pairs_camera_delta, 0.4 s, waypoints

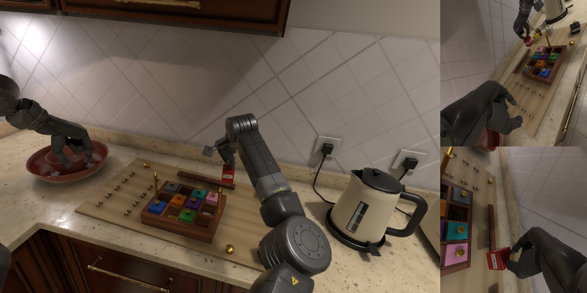R 30 58 777, 22 74 63, -53 -45 72, 3, tips 15 32 124, 16 56 126, 7 44 65, -10 41 58, -21 40 53. L -387 40 614, -8 87 48, -71 29 -64, 14, tips 15 -26 124, 15 -68 125, 7 -43 74, -10 -40 66, -22 -39 59. Base. Camera 588, 8 -87 -49

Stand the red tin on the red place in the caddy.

R: position x=-70 y=+18 z=-66 rotation rx=-0.4 ry=+2.2 rz=+1.6 grip=-3 thumb thumb_x=+2 thumb_y=+15 thumb_z=-4 index index_x=+2 index_y=-14 index_z=-5 middle middle_x=+0 middle_y=+1 middle_z=-2 ring ring_x=+0 ring_y=+1 ring_z=-1 little little_x=+0 little_y=+1 little_z=-1 | L: position x=+0 y=+0 z=+0 grip=+1 thumb thumb_x=+0 thumb_y=+0 thumb_z=+0 index index_x=+0 index_y=+0 index_z=+0 middle middle_x=+0 middle_y=+0 middle_z=-1 ring ring_x=+0 ring_y=+0 ring_z=+0 little little_x=+0 little_y=+0 little_z=+0 | base forward=+0 left=+0 turn_left=+0.0
